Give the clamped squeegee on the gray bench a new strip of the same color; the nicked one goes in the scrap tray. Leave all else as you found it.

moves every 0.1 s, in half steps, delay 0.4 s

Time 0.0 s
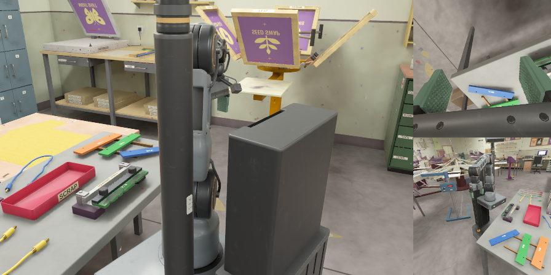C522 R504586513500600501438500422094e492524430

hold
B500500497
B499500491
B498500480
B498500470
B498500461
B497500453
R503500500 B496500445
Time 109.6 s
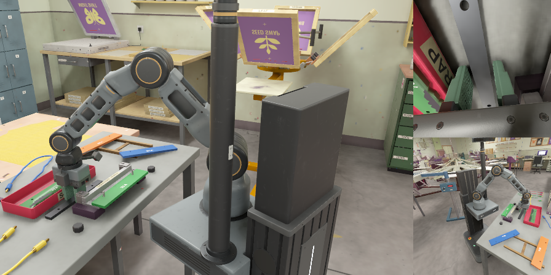C522 R398645481500600500593500463031e464542476

hold
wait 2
R500500500500500500492
hold
hold
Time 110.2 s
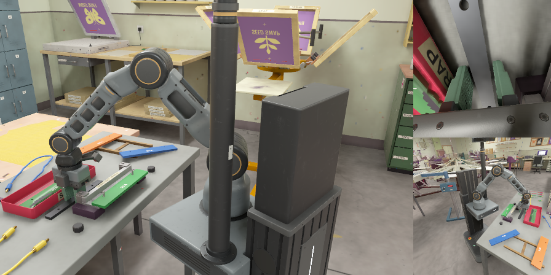C522 R398646481500600500593500463028e464542476

hold
R500500500500500500492
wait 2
R501484502
R501468502
R498448501
R501430502
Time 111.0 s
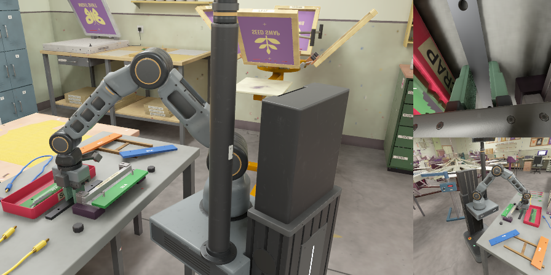C522 R398646481500600500593500463021e464542476

R518420504
R541422506
R570446511500502500500
R592474514
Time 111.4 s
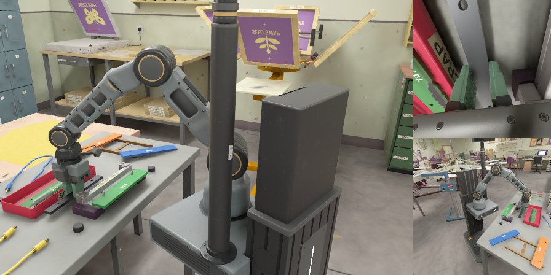C522 R398639481500600500593500463021e467540475

R601492515
R596502516
R578512512
R556522510
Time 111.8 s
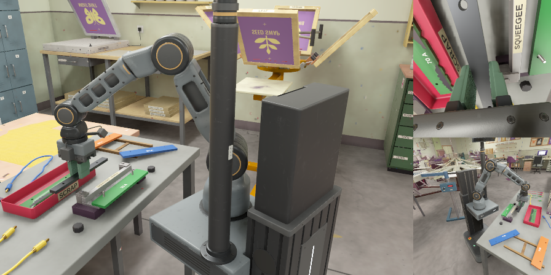C522 R407624482500600500593500463021e480532475

R529524505
R511520501
R503512500
hold
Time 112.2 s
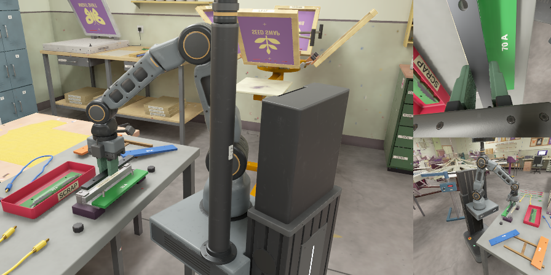C522 R427624485499600500593500462021e496526474

hold
hold
R500502500
R500506500
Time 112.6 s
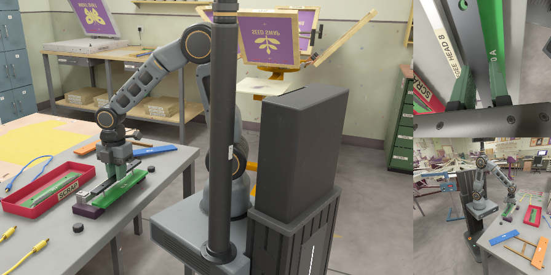C522 R431629486500600500593500462021e496526475

R500508500
R500508500
R500508500
R500508500
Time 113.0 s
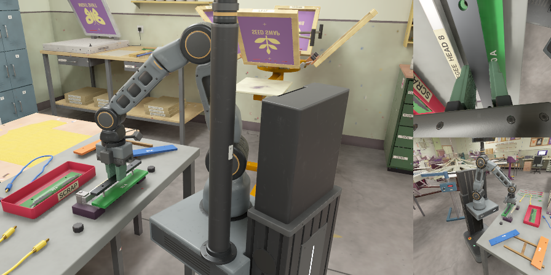C522 R431629486500600500593500462021e496526475

R500510500
R500510500500500500500
R500508500
R500508500
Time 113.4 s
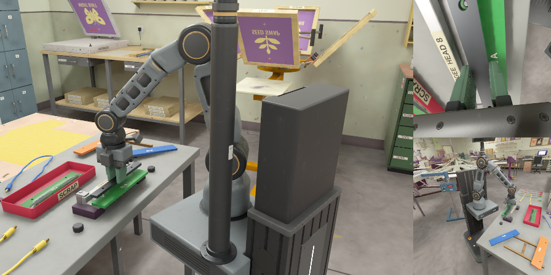C522 R431631486500600500593500462021e495526475

R500508500
R500508500
R500506500
hold
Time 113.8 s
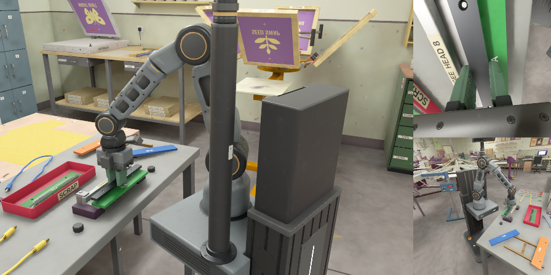C522 R431633486500600500592500462021e493527475

hold
hold
R500500500500500500519
hold
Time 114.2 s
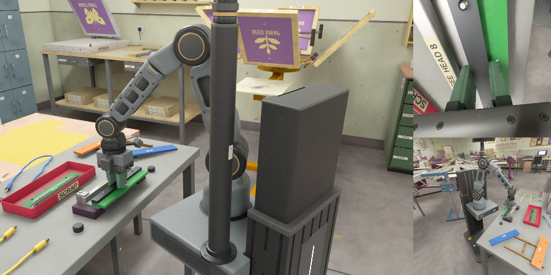C522 R431635486500600500592500462021e492527475

hold
hold
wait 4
R501492502
R501476502
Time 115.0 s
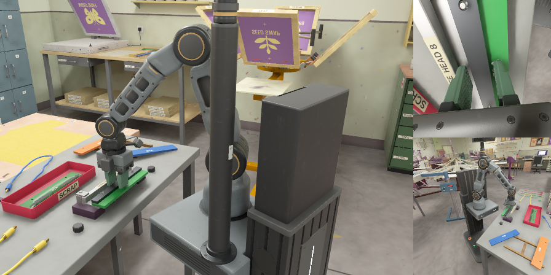C522 R431635486500600500592500462037e492527475

R504460512500494500500
R513450533500484500500
R524458560500476500500
R534478585500468500500
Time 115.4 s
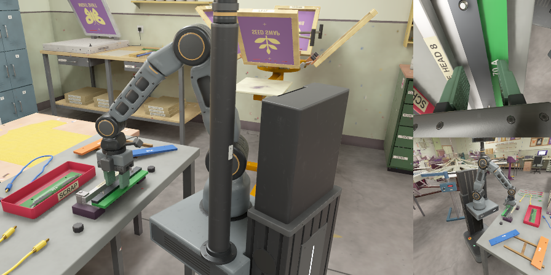C522 R431634486500600500592500462040e492527475

R541492600500464500500
R544498605500462500500
R544502605502462499500
R542508605502462499500
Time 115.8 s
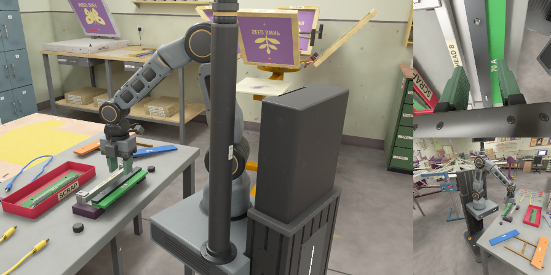C522 R434625493500600500596500472040e500525475

R536524591500464500500
R528546567500468500500
R517556540502476499500
R506548518502484499500
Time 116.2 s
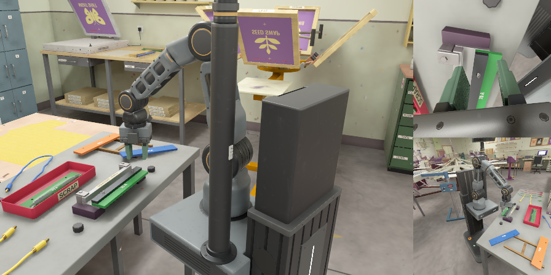C522 R443624515500600500600500500040e502525479

R501532504502490499500
hold
R500502500
hold
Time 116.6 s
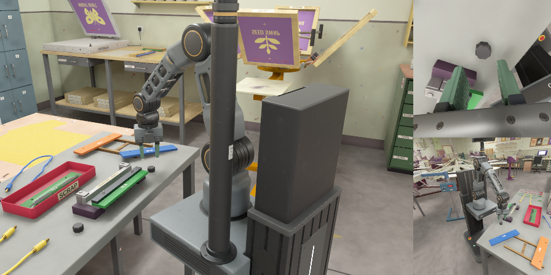C522 R449632530500600500597500523040e497527487

hold
R500518500
R500538500
R500542500
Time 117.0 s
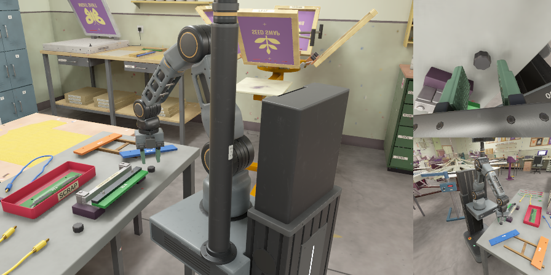C522 R449636531500600500596500527040e495528489

R500536500
R500520500
R500506500
hold
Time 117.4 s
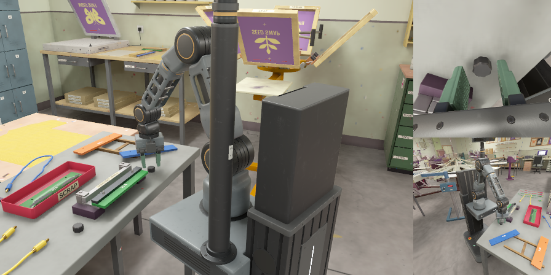C522 R449641531501600500596499527040e493529491

hold
R500500500498500501493
R500500500
R500500500500500500500
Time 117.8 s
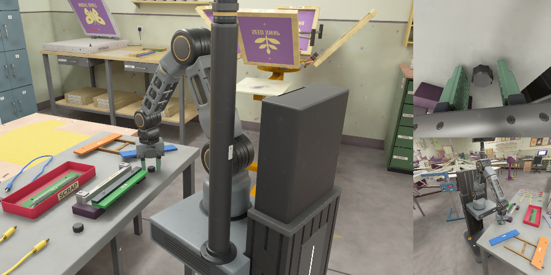C522 R449645530500600500596499527040e490531494

R500500500500500500493
hold
R500500500500500500493
hold
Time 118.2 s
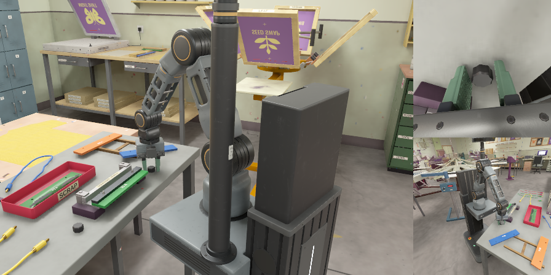C522 R449645531500600500596500527033e490531494

hold
hold
R500500500500500500493
R500500500500500500504
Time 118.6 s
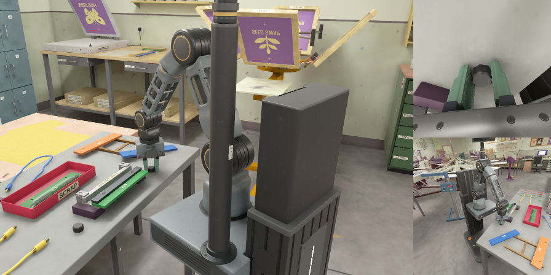C522 R449645530500600500596500527026e490531494

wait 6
R500484500500498500500
R500466500500492500500
R500442500500480500500
R498424497500470500500
R490418475500462500500
R481428446500458500500
R468458421500456500500
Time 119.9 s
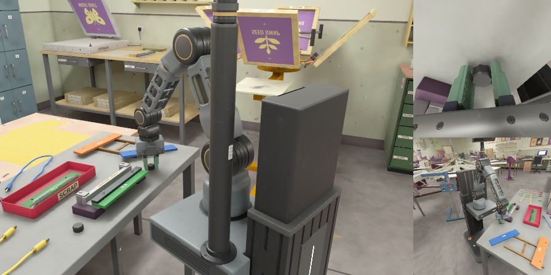C522 R449642530500600500596500530026e492530492

R463486407499456498500
R465508413497460500500
R472518428498466501500
R483526455498478501500
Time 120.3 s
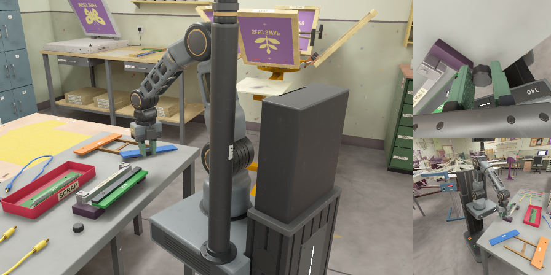C522 R447625525500600501584500554026e501526482

R491528479498486501500
R496520495
hold
hold
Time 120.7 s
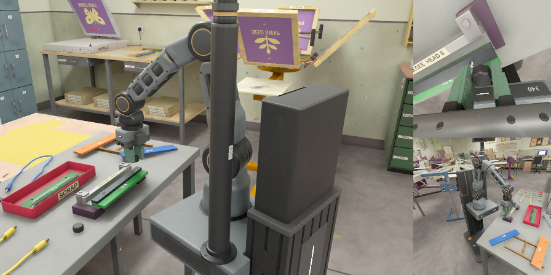C522 R440625507500600500564500577026e501525477

hold
R500506500
R500512500
R500514500
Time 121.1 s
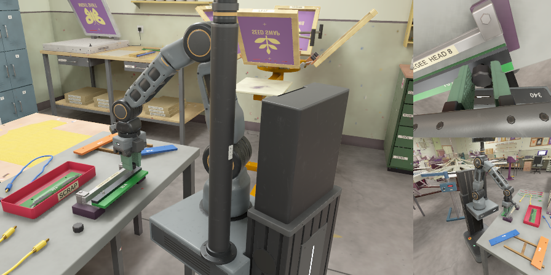C522 R438629504499600500559501581026e499526478

R500512500
hold
R500502500
hold
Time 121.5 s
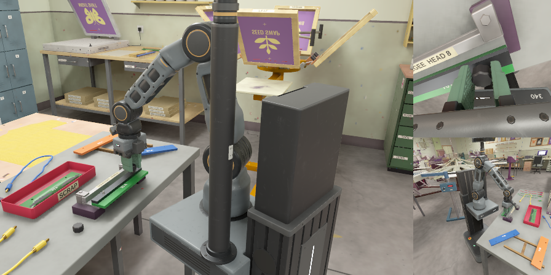C522 R438631504499600500559501580026e498526478

hold
R500502500502550499500
R500502500502600499500
R500502500500618500500
R500502500502620499500
R500502500502620499500
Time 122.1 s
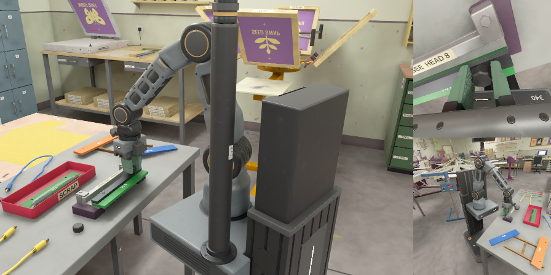C522 R439632504500600500559500580026e497526479

R500502500502620499500
R500502500502620499500
R500502500502622499500
R500502500500620500500
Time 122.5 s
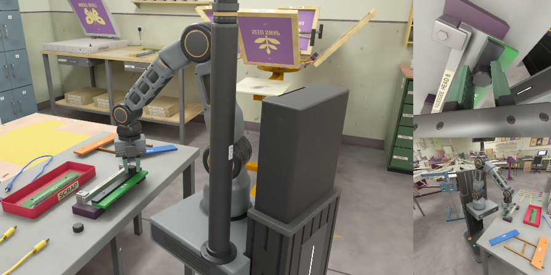C522 R438632504500600500599500513026e497526479

R500502500500620500500
R500502500500620500500
R502500499500622500500
R502500499500622500500
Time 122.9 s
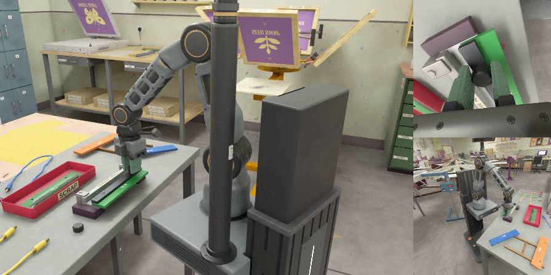C522 R438632504500600500572500431026e497526479

R502500499502620499500
R502500499502618499500
R502500499500620500500
R502500499502620499500
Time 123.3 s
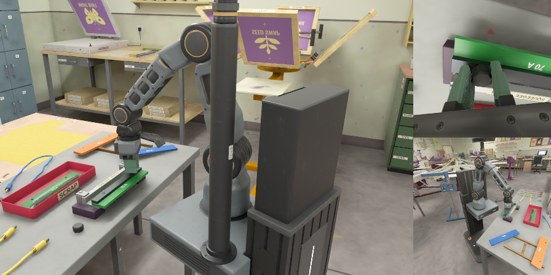C522 R438632504500600500491500400026e497526479

R502500499502618499500
R502500499502618499500
R502500499502620499500
R502500499502620499500
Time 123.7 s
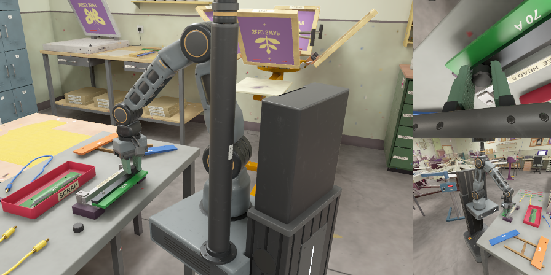C522 R438632504499600500416499446026e497526479

R500500500500618500500
R500500500500618500500
R500500500500620500500
R500500500500620500500
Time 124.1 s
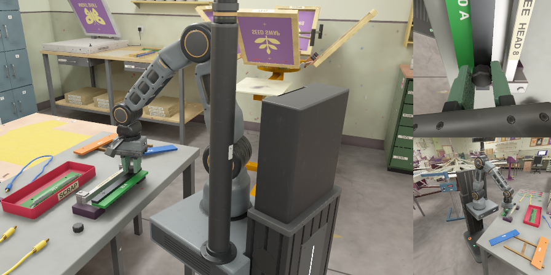C522 R438632504499600500405499532026e497526479

R500500500502610499500
R500500500499568498500
R500500500500526500500
hold
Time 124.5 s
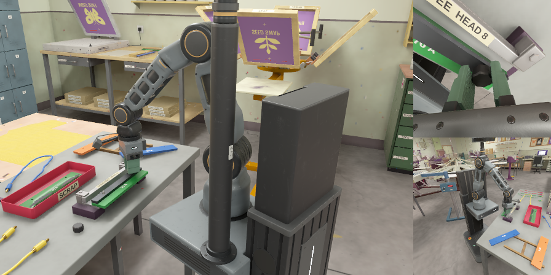C522 R439632504500600500465500594026e497526479

hold
R500500500500500500510
R500500500500500500507
hold
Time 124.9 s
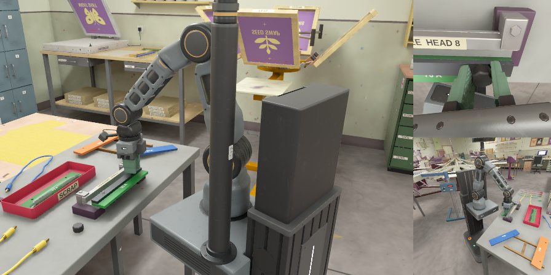C522 R439632504500600500518500598026e497526479

hold
R500500500500492500500
R500500500500450500500
R500500500500406500500
R500500500499386498500
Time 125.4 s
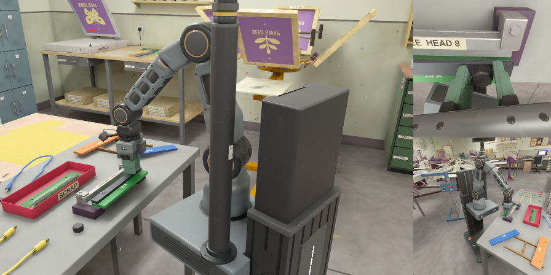C522 R439632504500600500518500598035e497526479

R500500500499380498500
R500500500498380501500
R500500500498380501500
R500498500500380500500
